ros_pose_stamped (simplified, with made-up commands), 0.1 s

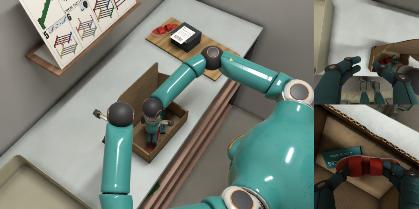R 499 32 39, 7 -11 -99, -48 87 -13, 72, tips 0 -46 146, 12 43 146, -12 42 146. L 520 218 282, 30 -14 -94, 6 -98 16, 26, tips 0 22 145, 12 -21 147, -12 -21 147. Base. Camera 121 565 1195, 32 -47 -82, -83 -56 0
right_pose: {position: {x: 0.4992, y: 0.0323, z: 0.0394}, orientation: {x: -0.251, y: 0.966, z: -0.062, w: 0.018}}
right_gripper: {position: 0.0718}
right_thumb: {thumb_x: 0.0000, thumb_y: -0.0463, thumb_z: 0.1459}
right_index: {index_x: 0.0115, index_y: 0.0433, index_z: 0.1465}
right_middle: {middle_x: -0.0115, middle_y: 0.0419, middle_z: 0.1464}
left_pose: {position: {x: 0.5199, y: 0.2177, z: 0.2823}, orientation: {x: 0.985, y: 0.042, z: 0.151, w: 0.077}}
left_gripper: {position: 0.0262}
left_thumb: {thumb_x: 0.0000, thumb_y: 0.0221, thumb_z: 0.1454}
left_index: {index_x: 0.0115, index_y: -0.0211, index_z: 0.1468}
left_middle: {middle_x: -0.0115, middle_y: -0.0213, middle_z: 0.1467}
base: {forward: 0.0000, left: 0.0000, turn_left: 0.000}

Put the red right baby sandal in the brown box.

right_pose: {position: {x: 0.4993, y: 0.0322, z: 0.0424}, orientation: {x: -0.251, y: 0.966, z: -0.064, w: 0.019}}
right_gripper: {position: 0.0490}
right_thumb: {thumb_x: 0.0000, thumb_y: -0.0324, thumb_z: 0.1438}
right_index: {index_x: 0.0115, index_y: 0.0323, index_z: 0.1455}
right_middle: {middle_x: -0.0115, middle_y: 0.0324, middle_z: 0.1454}
left_pose: {position: {x: 0.5202, y: 0.2174, z: 0.2821}, orientation: {x: 0.985, y: 0.042, z: 0.151, w: 0.077}}
left_gripper: {position: 0.0261}
left_thumb: {thumb_x: 0.0000, thumb_y: 0.0221, thumb_z: 0.1455}
left_index: {index_x: 0.0115, index_y: -0.0210, index_z: 0.1469}
left_middle: {middle_x: -0.0115, middle_y: -0.0214, middle_z: 0.1467}
base: {forward: 0.0000, left: 0.0001, turn_left: 0.000}
